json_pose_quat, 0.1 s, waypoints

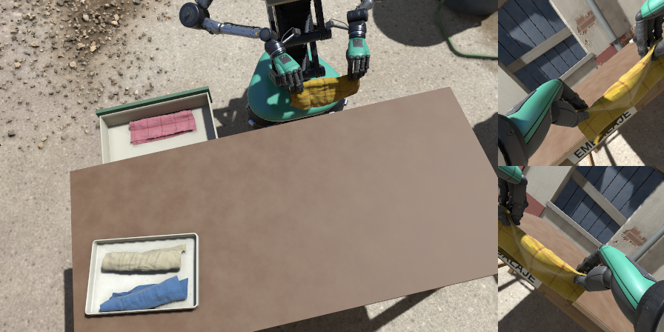R 509 -122 907, 57 16 -81, 78 22 59, 0, tips 15 39 125, 21 54 127, 4 54 127, -13 47 122, -28 49 109. L 508 75 909, 56 -16 -81, -78 22 -58, 1, tips 15 -36 126, 21 -51 126, 4 -52 127, -13 -47 121, -27 -49 109. Base. Camera 1357 -395 2154, -42 2 -91, 20 98 -7
{"right": {"position": [0.509, -0.122, 0.907], "rotation": [0.186, 0.571, 0.760, 0.248], "gripper": 0.000, "thumb": [0.015, 0.039, 0.125], "index": [0.021, 0.054, 0.127], "middle": [0.004, 0.054, 0.127], "ring": [-0.013, 0.047, 0.122], "little": [-0.028, 0.049, 0.109]}, "left": {"position": [0.508, 0.075, 0.909], "rotation": [0.183, -0.574, 0.760, -0.244], "gripper": 0.001, "thumb": [0.015, -0.036, 0.126], "index": [0.021, -0.051, 0.126], "middle": [0.004, -0.052, 0.127], "ring": [-0.013, -0.047, 0.121], "little": [-0.027, -0.049, 0.109]}, "base": [0.000, 0.000, 0.000]}

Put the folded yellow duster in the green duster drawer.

{"right": {"position": [0.510, -0.122, 0.907], "rotation": [0.188, 0.570, 0.758, 0.254], "thumb": [0.017, 0.057, 0.120], "index": [0.020, 0.043, 0.123], "middle": [0.004, 0.047, 0.124], "little": [-0.028, 0.050, 0.109]}, "left": {"position": [0.508, 0.075, 0.908], "rotation": [0.185, -0.573, 0.758, -0.250], "gripper": 0.000, "thumb": [0.016, -0.054, 0.120], "index": [0.020, -0.040, 0.122], "middle": [0.004, -0.046, 0.124], "ring": [-0.013, -0.048, 0.121]}, "base": [-0.003, -0.015, 0.000]}
